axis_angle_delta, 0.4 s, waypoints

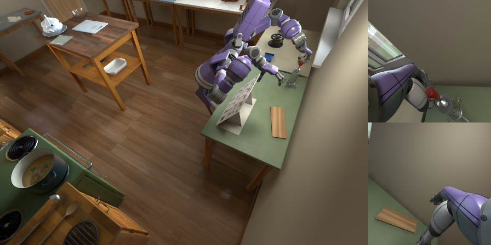R 358 -307 384, 17 0 -98, 98 0 17, 96, tips 15 -12 123, 21 106 124, 4 106 125, -13 107 122. L 581 199 218, 0 0 -100, -88 -47 0, 21, tips 16 -28 124, 24 -65 125, 6 -64 125, -10 -40 58. Base. Camera 264 -1229 1119, -30 51 -81, 91 40 -8

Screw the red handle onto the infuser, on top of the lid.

right position: 0.1 0.0 0.0; rotation: -0.60 0.72 -0.35 0.1
left position: 0.1 0.3 -0.2; rotation: 0.00 0.01 -1.00 44.7; gripper: 0.6; thumb: 0.2 -2.6 -1.0; index: -0.2 1.3 -0.4; middle: 0.1 1.1 -0.5; ring: 0.0 -0.1 -0.1
base: 0.0 0.0 0.0
